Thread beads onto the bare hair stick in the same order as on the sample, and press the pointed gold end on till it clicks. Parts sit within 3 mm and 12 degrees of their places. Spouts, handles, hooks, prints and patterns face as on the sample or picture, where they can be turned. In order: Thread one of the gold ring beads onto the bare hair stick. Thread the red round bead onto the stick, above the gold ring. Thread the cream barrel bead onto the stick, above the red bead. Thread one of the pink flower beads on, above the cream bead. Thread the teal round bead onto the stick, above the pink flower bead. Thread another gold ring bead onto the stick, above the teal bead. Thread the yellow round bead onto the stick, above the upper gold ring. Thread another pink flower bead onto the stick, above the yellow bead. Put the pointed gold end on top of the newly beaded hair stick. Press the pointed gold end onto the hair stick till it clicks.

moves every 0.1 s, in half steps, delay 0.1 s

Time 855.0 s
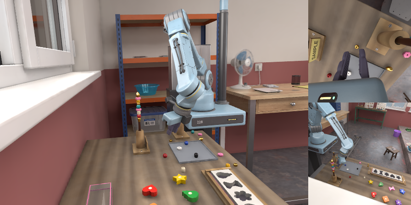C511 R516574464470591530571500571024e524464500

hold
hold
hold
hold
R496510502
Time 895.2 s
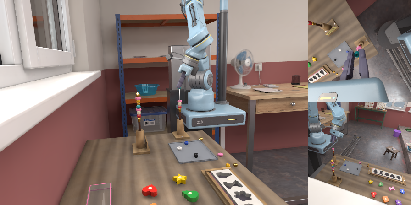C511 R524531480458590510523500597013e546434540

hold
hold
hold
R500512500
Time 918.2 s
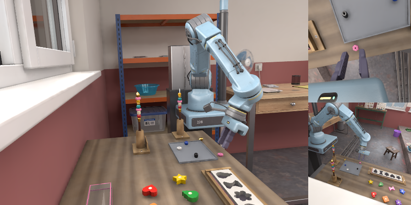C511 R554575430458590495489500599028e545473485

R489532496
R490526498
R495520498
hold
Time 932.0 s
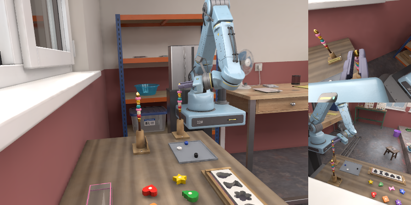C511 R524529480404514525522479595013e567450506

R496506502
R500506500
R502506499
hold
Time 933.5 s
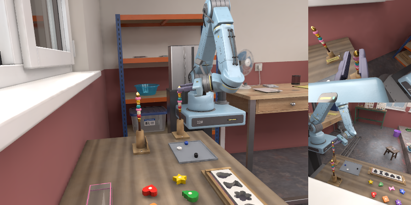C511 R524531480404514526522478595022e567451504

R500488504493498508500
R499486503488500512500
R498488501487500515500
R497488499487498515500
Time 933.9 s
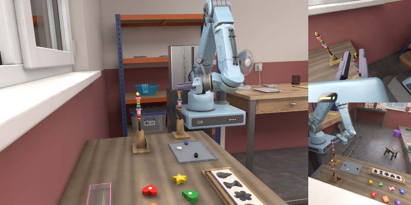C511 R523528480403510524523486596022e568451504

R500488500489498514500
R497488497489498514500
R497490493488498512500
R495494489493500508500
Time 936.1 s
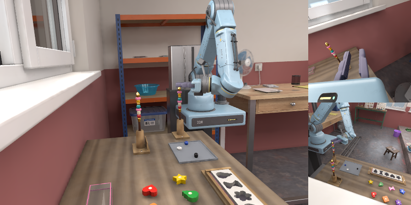C511 R522527478403498523523500597022e570454501

R504492509
R505498515
R504510514
R503520507
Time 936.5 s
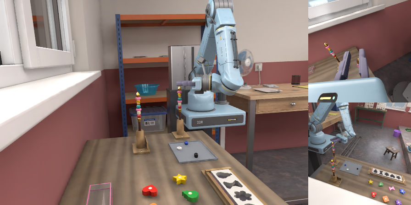C511 R523526480403500522522500597022e570453503

R502522499
R501520497
R499512498
hold
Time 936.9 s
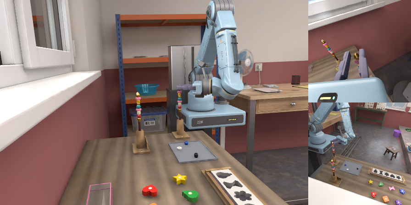C511 R523530480403500522522500597022e570455500

hold
R500500500500500500478
hold
hold
hold
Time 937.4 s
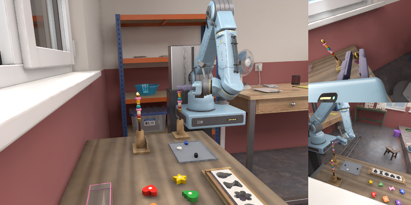C511 R523530480403500522522500597014e570455500

hold
hold
hold
hold
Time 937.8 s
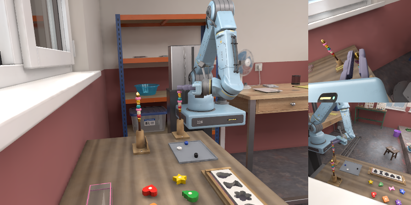C511 R523530480403500522522500597013e570455500

R500498500
R500496500
R500496500
R500496500
R500496500
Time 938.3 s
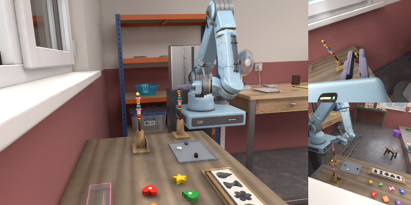C511 R523529480403500522522500597013e570455500

hold
hold
hold
R502506499
R502510499500500500517
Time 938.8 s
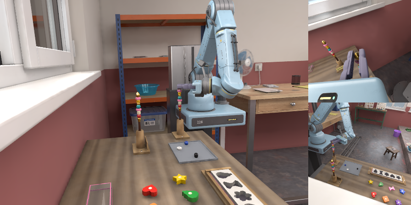C511 R523529480403500522522500597013e570454501

hold
hold
hold
hold
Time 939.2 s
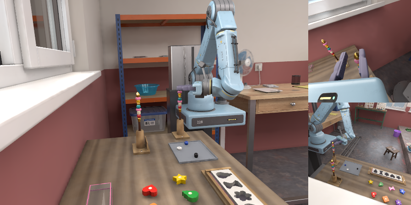C511 R523530480403500522522500597030e570455500

hold
R512490501500500500520
R525478502
R542466505
R554458508e524474538
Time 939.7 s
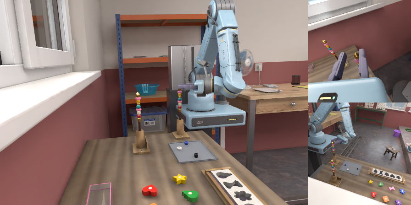C511 R526528480403500522522500597037e572454502

R563454513e525472541
R564456515
R552466514
R535476510
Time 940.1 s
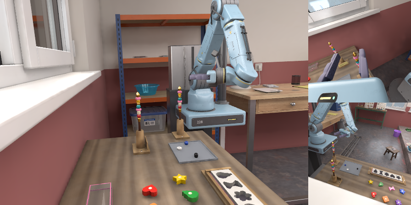C511 R538519483402500522522500598050e577448510

R516488506
hold
hold
hold
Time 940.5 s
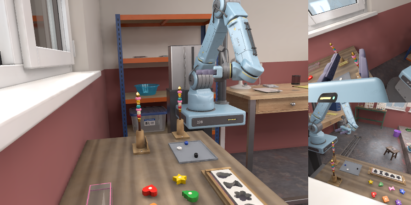C511 R543515484403500522522500597050e580446514

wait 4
R502500499
hold
hold
hold
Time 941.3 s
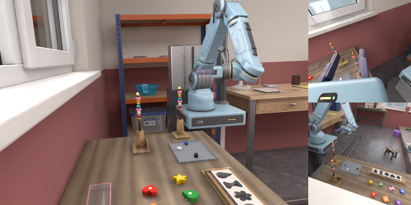C511 R543515484403500522522500597050e580446514

hold
hold
hold
hold
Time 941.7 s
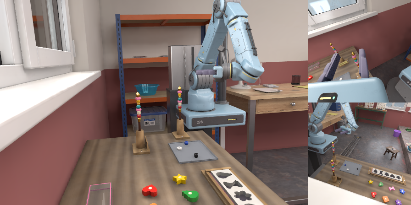C511 R543515484403500522522500597050e580446514

done
